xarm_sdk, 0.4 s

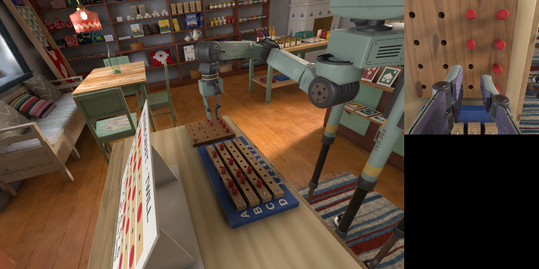R 642 -59 104, 0 1 -100, -94 -33 0, 23. Base. Camera 604 661 472, 11 -83 -54, -99 -6 -11
arm.set_servo_cartesian([641.6, -59.2, 104.3, 179.9, 0.5, -70.7])
arm.set_gripper_position(160)
base.move(0.0, 0.0, 0.0)

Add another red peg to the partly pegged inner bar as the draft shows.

arm.set_servo_cartesian([655.6, -96.3, 62.6, 180.0, 0.0, -70.7])
base.move(-0.1, -0.1, 0.0)
